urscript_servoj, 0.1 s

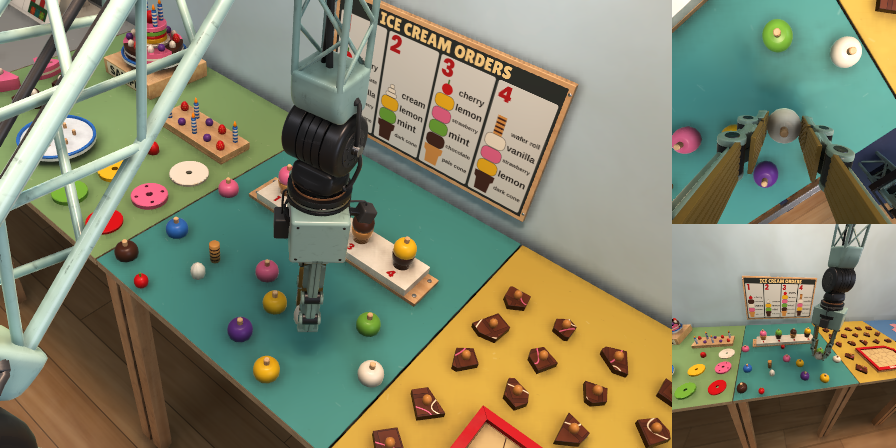R joints -12 50 130 5 1 52, 582 122 86, -2 0 -100, -71 -71 1, 42. Torso joints 224. Camera 62 -288 883, 60 43 -67, 64 -76 9
servoj([-0.2161, 0.8727, 2.2708, 0.0865, 0.0132, 0.9156])
rq_move(194)
set_torso([0.224])

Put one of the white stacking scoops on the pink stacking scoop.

servoj([-0.2649, 0.8586, 2.1884, 0.0037, 0.0959, 1.0456])
rq_move(209)
